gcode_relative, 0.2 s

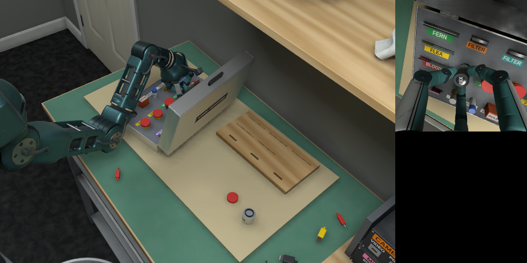R 673 -9 951, 22 -8 -97, -92 31 -23, 23, tips 0 -18 152, 18 10 152, -18 11 152. Base. Camera -150 -642 1900, 55 37 -75, 58 -82 1

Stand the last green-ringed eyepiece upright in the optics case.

G91 G1 X0.2 Y0.2 Z-6.3 A0.0 B0.0 C0.0 S7.9
M100 (index) -1.1 0.0 -0.6
M100 (middle) 0.1 -0.1 -1.0
